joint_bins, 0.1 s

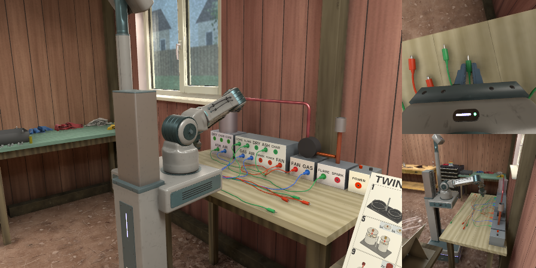R joints 2 73 59 99 92 -30 -158, 507 421 15, 13 47 -87, 97 -26 0, 14. Torso joints 569. Base. Camera -765 -891 522, 71 67 -19, 68 -73 -2

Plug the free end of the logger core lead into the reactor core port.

128 128 128 128 128 128 128 0 128 128 128 128
